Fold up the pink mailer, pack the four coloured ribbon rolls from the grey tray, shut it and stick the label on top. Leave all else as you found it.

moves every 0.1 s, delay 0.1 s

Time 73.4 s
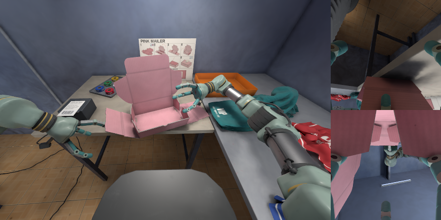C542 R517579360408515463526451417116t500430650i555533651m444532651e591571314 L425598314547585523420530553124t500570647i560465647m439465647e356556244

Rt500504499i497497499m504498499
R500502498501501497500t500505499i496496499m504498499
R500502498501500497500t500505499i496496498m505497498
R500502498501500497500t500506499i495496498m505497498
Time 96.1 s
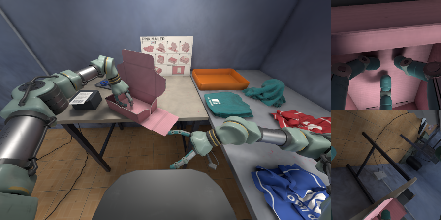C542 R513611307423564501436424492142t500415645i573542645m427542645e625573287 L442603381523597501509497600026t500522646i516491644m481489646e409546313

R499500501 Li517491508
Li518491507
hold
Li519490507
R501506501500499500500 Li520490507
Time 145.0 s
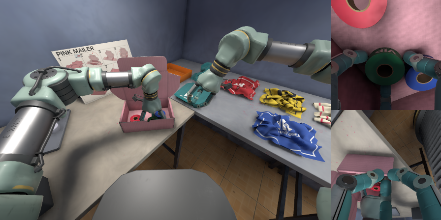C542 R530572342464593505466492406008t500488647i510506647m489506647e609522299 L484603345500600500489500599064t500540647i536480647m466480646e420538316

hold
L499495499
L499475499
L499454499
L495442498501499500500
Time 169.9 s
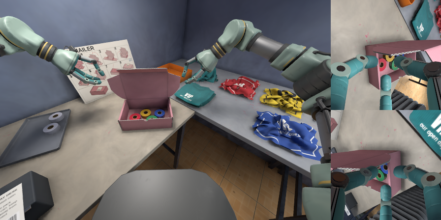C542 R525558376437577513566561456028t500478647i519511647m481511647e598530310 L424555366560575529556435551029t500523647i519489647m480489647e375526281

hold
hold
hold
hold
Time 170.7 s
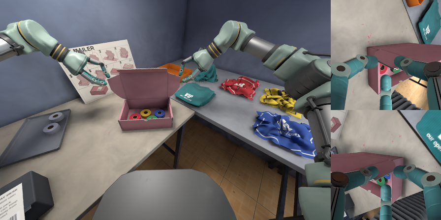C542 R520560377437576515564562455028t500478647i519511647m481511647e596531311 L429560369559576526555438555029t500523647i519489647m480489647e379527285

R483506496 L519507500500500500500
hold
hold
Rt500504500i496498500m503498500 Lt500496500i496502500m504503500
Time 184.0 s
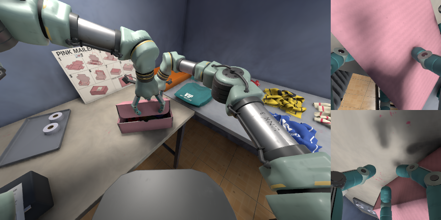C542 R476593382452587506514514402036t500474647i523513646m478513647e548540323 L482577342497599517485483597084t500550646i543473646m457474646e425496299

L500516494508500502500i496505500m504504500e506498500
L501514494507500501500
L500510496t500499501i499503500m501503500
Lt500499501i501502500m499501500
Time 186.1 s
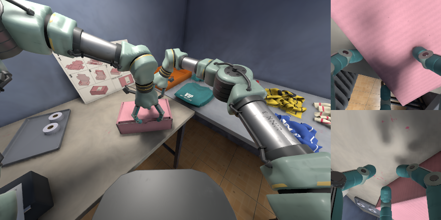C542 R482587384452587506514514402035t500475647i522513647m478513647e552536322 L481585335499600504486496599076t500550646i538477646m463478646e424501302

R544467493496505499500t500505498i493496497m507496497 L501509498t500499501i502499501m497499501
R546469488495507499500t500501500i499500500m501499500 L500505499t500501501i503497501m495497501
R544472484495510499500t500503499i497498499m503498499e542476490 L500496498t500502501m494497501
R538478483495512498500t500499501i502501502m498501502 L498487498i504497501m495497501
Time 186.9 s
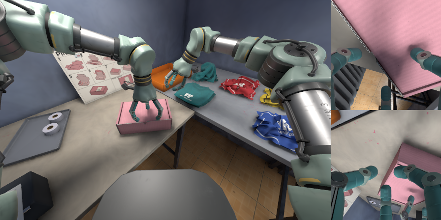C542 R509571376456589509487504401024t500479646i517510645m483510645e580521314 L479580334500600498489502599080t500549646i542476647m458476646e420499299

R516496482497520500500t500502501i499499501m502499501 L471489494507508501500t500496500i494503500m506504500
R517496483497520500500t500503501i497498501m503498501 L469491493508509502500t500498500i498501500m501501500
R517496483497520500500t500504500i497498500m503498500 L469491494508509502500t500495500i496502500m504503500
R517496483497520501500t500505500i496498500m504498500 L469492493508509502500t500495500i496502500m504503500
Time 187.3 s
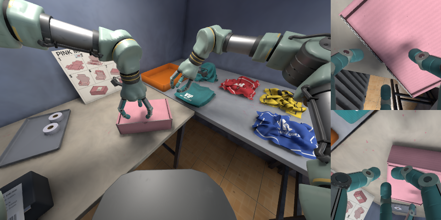C542 R515570371459590517462500407017t500483647i514508647m486508647e590518309 L468576333499600507500493600074t500546646i539478647m461478647e410496292

R516496483497520502500t500503499i497498498m504498498 L469491493507509502500t500495500
R514497485498517502500t500506497i492495496m508495495 L469492493507509502500t500495500i495502500m504502500
R509498490499511501500t500501500i499499500m501499500 L469492493507509503500t500495500i495503500m504502500e476496477
Rt500504499i495497498m505497498 L470492493508509503500t500493500m504502500e476498477
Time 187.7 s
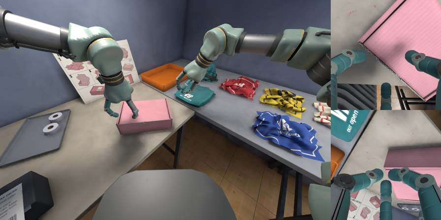C542 R521569366462590524441497419004t500489645i509505644m492505644e597515305 L457573331498599517512484598063t500539646i534480647m466480647e400495284

Rt500507497i491495495m509495495 L470491493508509503500t500495500i495503500m504502500e473504479
Rt500499501i502501502m497502502 L470491493507508503500t500495500i495503500m509505500e469511481
L469492493507508504500t500495500i495503500m504502500e470512480
L473493494507507503500t500495500i495503500m504503500e475512482
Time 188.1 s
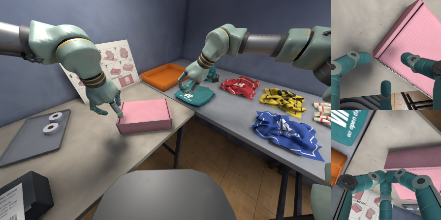C542 R522569365463590524440496420003t500490645i508504645m492504645e597515305 L445571329497596526523475594048t500532646i528484647m473484647e389497275

Rm498501501 L484495496504505502500t500498500i498501500m501500500e485508489
Lt500497499i494503498m507504498e495504498
Lt500499500i498501500m502501500
Lt500497499i495503498m504502498
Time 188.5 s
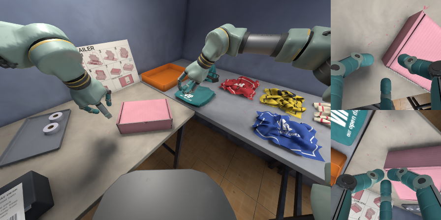C542 R522569365463590524440496420008t500488646i510505647m490506647e597515305 L440569328496595531529471591038t500528646i523486646m477487646e385499272

Lt500500501i501500501m499500501
Lt500497499i496502499m504502499
Lt500500501i502499501m499499501
B499496504
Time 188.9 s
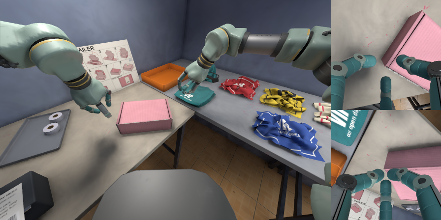C542 R522569365463590524440496420008t500488646i510505647m490506647e597515305 L440569328496595531529472591034t500526646i521488646m479488646e385499272

B498488515
B497477528
R504499498500500500500 B496466540
B495456551
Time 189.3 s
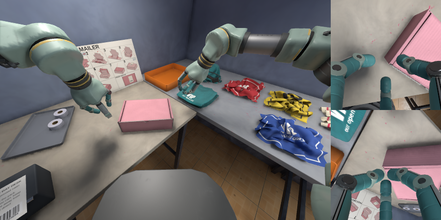C542 R522569365463590524440497420008t500488646i510505647m490506647e599515304 L441569328496595531529471591037t500527647i523487646m477486646e387499272

B494448561
B494442569
B494438574
B494435578
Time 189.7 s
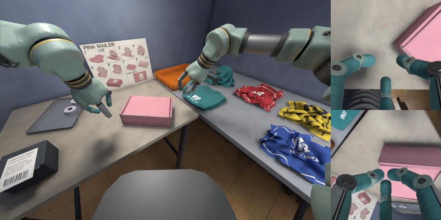C542 R522569365463590524440497420008t500488646i510505647m490506647e596515303 L440569328496595531529471591037t500527647i523487646m477486646e383499276

B494434579
B494435578
B494437575
L500499499 B494442570
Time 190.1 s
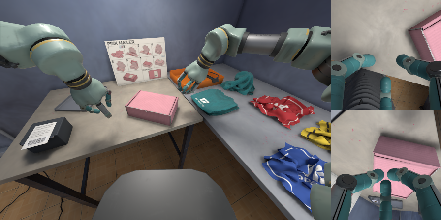C542 R521569366463590524440496420008t500488646i510505647m490506647e596515305 L440569328496595531529471591037t500527647i523486646m477486646e384499272

B494448562
B495456553
B496465542
B497475531
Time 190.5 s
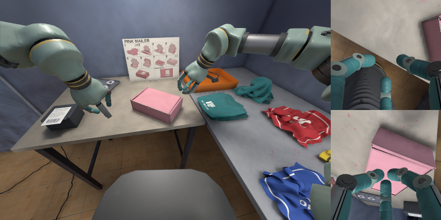C542 R521569366463590524440496420008t500488646i510505647m490506647e595515305 L440569328496595531529471591037t500527647i523486646m477486646e384499272

B497485518
hold
hold
hold
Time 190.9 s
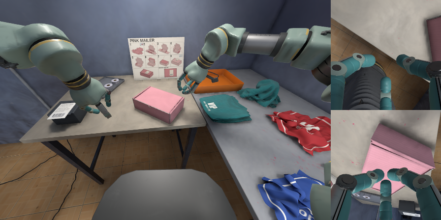C542 R521569365463590524440496420008t500488646i510505647m490506647e596515305 L440569328496595531529471591037t500527647i523486646m477486646e384499272

hold
hold
hold
hold
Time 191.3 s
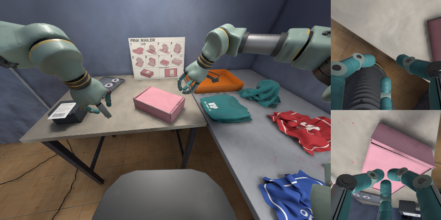C542 R522569365463590524440496420008t500488646i510505647m490506647e597515305 L440569328496595531529472591037t500527647i523486646m477486646e385499272

hold
hold
L480502495505506503500e479518490
L460504492510511505500e459536476
L445506489513514507500e447551463
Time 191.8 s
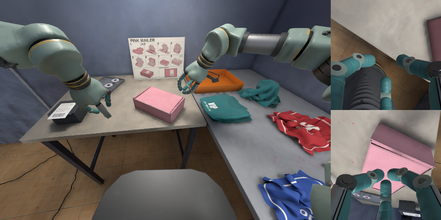C542 R521569365463590524440496420008t500488646i510505647m490506647e596515305 L436570327495594534534469589037t500527647i523487646m477486646e377504267

L443506489513514508500e450557459
L444506489513514510500e456561456
L445506489513514511500e462566452
L445506490513514511500
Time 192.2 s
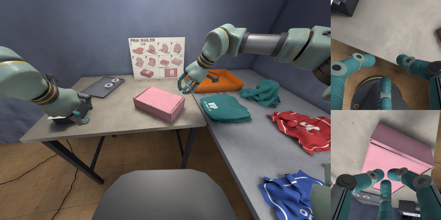C542 R522569365463590524440497420008t500488646i510505647m490506647e597515305 L415572324494586551552460575037t500527647i523487646m477486646e361527250

L445506490513513512500
L444506490513513512500
L445507489513512513500
L449511493512510512500
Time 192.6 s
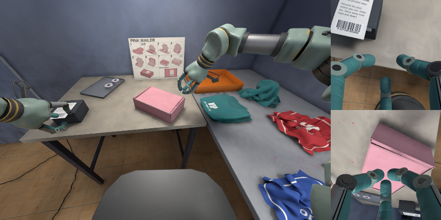C542 R522569365463590524440496420008t500488646i510505647m490506647e597515305 L394575321492575565570457557037t500527647i523487646m477486646e355555229

L456516498510509511500
L467525508507506509500
L478531514505504506500e504513486
L490524512503502503500e501501494
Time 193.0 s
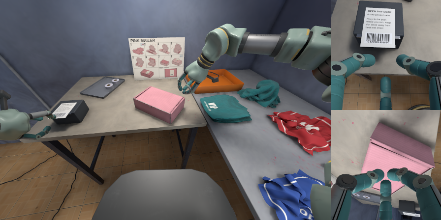C542 R522569366463590524440497420008t500488646i510505647m490506647e597515305 L379582322490566575580461545037t500527647i523487646m477486646e357569218

L497511505
hold
L501498499
hold
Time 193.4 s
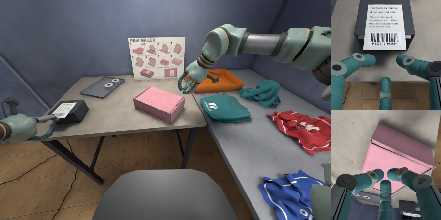C542 R522569366463590524440496420008t500488646i510505647m490506647e597515305 L377587324490564576582461543037t500527647i523487646m477486646e357568217

L500499501
L497498512e496483510
L495498525e494472521
L495498533e494468529
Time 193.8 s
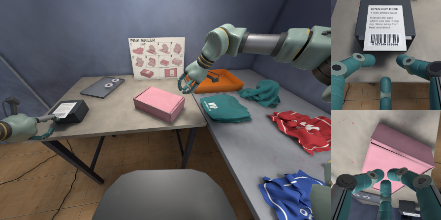C542 R522569366463590524440497420008t500488646i510505647m490506647e597515305 L376587327490564576582461543037t500527647i523487646m477486646e356564220

L496498531e495472527
L498498520
hold
hold
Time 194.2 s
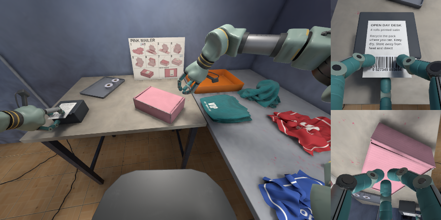C542 R522569365463590524440496420008t500488646i510505647m490506647e597515305 L374587337490565576582461543037t500527647i523487646m477486646e355557226

Lt500495500i497502500m503502500
Lt500494500i496502500m504502500
Lt500494500i496502500m504503500
Lt500494500i496502500m504503500
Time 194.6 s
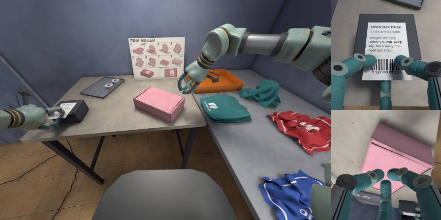C542 R522569365463590524440497420008t500488646i510505647m490506647e597515305 L374587337490564576582461543030t500522647i521488647m480488646e355557227

Lt500494500i496502500m504503500
Lt500494500i496503500m504502500
Lt500494500i496503500m504502500
Lt500494500i496503500m504502500
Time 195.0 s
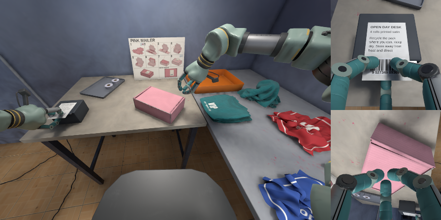C542 R522569365463590524440496420008t500488646i510505647m490506647e597515305 L374587337490564576582461543018t500515647i516491647m484491647e355557227

Lt500494500i495502500m504502500
Lt500494500i495502500m504502500
Lt500493499i495502500m505503500
Li495503500m501501499
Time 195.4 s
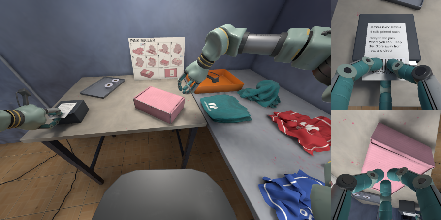C542 R522569365463590524440497420008t500488646i510505647m490506647e597515305 L374587337490564576582461543010t500510648i512493647m486492647e355557227

Li495503500
Li495503499
Lt500495497i496502497m507504497
Lt500489494i489506492m515509492
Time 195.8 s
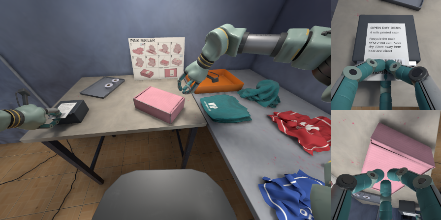C542 R522569366463590524440496420008t500488646i510505647m490506647e597515305 L374586337490564576582461543006t500507648i508496647m485491648e355557227

Lt500483490i482510487m522513487
Lt500482489i481511486m523513485
L501500499m520512487
L500492502
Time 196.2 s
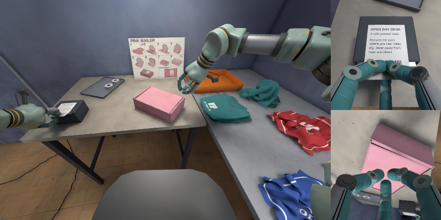C542 R522569366463590524440497420008t500488646i510505647m490506647e597515305 L374585338490563577582461542000t500506647i506497645m491494645e355557227

L500482506
L499473510
L500468511
L500467511t500488493i488507492m510506494
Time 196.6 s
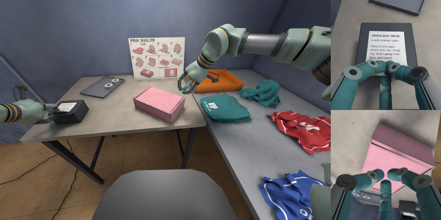C542 R522569365463590524440496420008t500488646i510505647m490506647e597515305 L374579340490564576582461543000t500505647i506497645m493496644e355553231

L500468509
L500466504
L502465498
L508468495500501501500
